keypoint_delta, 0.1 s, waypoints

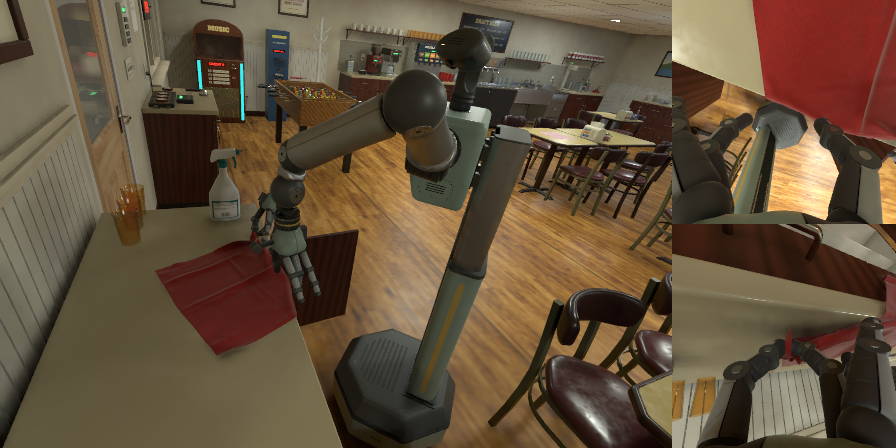R -208 634 1001, -39 77 -51, 71 -10 -70, 0, tips 0 -5 145, 23 89 140, 0 9 147, -23 78 145. L -65 550 676, 3 100 -3, -61 4 79, 72, tips 0 45 145, 23 -102 129, 0 -45 147, -23 -103 129. Camera 1562, 5 49 87, 99 -11 0

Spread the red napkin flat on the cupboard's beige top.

R499502500497499501503498495t500529481i500500500m500458469r500501500 L405480473477500507502500481t500510500i500500500m500493500r500500500
